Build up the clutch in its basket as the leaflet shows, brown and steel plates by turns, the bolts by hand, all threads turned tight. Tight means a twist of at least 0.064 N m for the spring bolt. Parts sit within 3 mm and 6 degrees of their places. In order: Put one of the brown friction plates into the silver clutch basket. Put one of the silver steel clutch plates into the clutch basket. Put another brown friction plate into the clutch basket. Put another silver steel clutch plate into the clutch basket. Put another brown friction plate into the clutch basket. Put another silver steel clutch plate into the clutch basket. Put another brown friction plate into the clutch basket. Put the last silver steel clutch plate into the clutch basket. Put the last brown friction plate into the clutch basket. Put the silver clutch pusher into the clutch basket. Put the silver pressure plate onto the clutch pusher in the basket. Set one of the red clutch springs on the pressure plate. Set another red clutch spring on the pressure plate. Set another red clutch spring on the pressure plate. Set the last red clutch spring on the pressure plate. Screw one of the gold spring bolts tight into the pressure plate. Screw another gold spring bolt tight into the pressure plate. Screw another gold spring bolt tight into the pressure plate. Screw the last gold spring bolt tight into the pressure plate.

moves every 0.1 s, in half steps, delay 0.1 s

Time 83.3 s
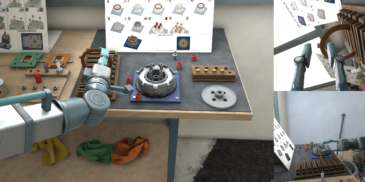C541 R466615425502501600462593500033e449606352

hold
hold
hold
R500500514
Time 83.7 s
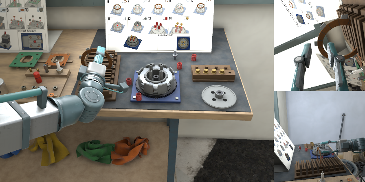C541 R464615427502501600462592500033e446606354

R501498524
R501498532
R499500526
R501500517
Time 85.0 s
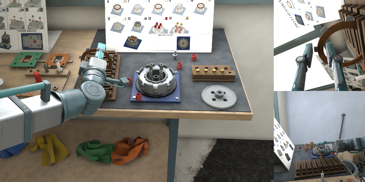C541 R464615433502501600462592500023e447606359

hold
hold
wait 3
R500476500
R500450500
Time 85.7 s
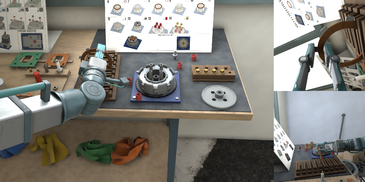C541 R464615433502500600462592500019e447606359

R500436500491500499500
R501440498481500497500
R506458499468500493500
R509472497460498492500
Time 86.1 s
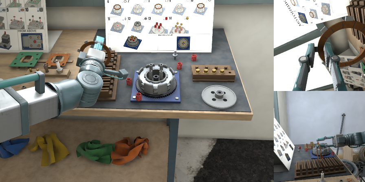C541 R464607433502505600462593496019e447597359

R517484497453498491500
R522488496451498491500
R528492497451498491500
R534496496451496491500
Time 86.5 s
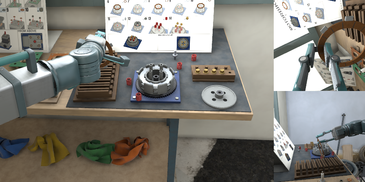C541 R466603433501529596467591473019e448582360

R541500496451496491500
R547502495450496493500
R553506497450494493500
R560508497450494493500
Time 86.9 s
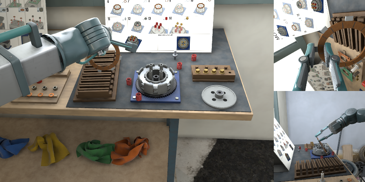C541 R472602432501554584472581448019e454570366

R566512498450494493500
R570514499450494493500
R573516498450492493500
R575520499450492496500
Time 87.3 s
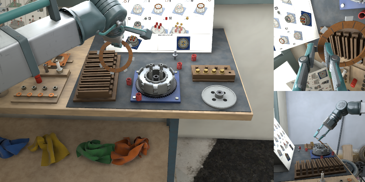C541 R482604432501576565477564427019e464561376

R577524501450492496500
R577528501450492496500
R575532499449490497500
R570532499449490497500
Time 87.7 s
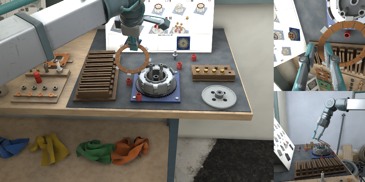C541 R495608432501591542483541411019e477557390

R565534500451490498500
R558536500452490499500
R548540501460492499500
R536542500468494501500
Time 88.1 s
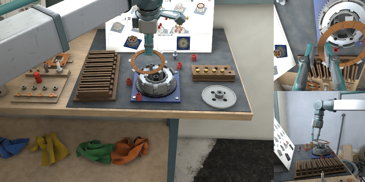C541 R506613431500599515489515402019e489558405

R522532500481496499500
hold
hold
R500500500
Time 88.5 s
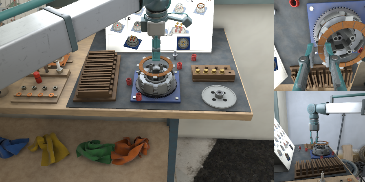C541 R511619432500600500491500400019e494562413

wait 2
R500512500498500499500
R500524500
R499534502496500499500
R501536503
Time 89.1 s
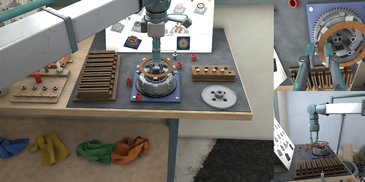C541 R511621431500600500492500400019e494564413

R501528503497502501500
R500520500
R500514500
R501510498500500500510
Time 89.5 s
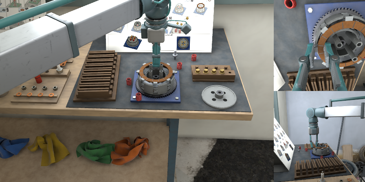C541 R511626432500600498491498400019e494568414

R500508500500500500507
hold
hold
R500500500
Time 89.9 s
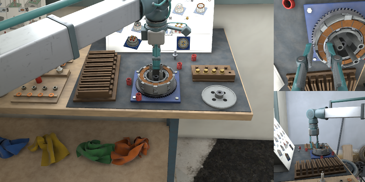C541 R511627432500600498491498400027e494569414

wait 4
R500474500
R500450500
R502444501506510502500
R501456503513520506497
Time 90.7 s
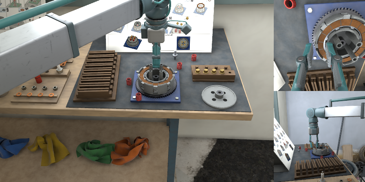C541 R511624432500600498491498400026e494566414

R503478507519530511500
R505492511524534514500
R509502516525538517500
R513506521526538519500
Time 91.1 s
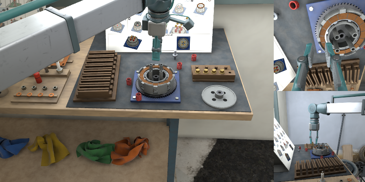C541 R511619433496600507477506403023e496562410

R518508524524538521500
R521510531524538521500
R524510536523538523500
R529510539522538524500
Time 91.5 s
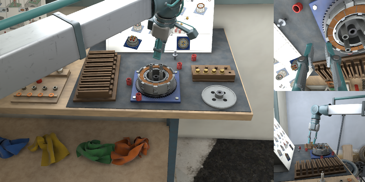C541 R513620436488597523455515412023e502564406

R533510544521538526500
R537510546521536526500
R539512550520536528500
R540510551520534528500
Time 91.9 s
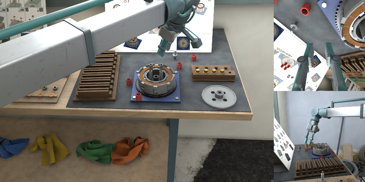C541 R518621443481591538435518426023e511569405

R540510551521534531500
R537508549519534532500
R536508543518532534500
R532510538517530533500
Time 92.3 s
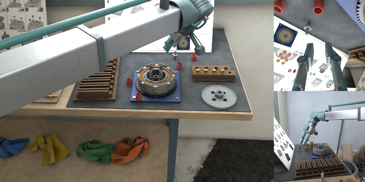C541 R525623452475582552419513442023e520575406

R527512532513524528500
R518512524510518521500
R510510514507510514500
hold
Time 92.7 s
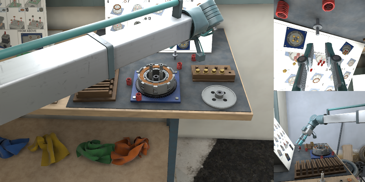C541 R530625458471573562410502455023e527581406

hold
hold
R499510502
R497520501498502499500
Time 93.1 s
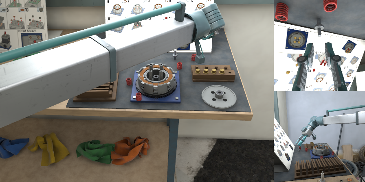C541 R530626458470571564410500457023e528583406

R497528501
R498526499
R500522500
R500516500
